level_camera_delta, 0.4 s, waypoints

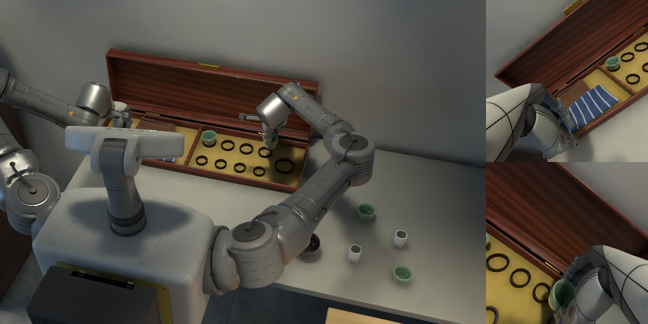R 110 1274 1342, 0 100 0, 24 0 97, 40, tips 14 22 134, 25 78 135, 7 77 135, -11 47 60. L -342 1220 1286, -2 100 -9, -23 -9 -97, 9, tips 17 -38 135, 24 -63 135, 6 -63 136, -11 -64 132. Base. Camera 1382, 1 72 70, 100 -2 0

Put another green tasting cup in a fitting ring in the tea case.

R384509551500500500486t499515497i499493499m500493498r500500500 L500500500500500500501t500500500i500500500m500500500r500500500 B500500500
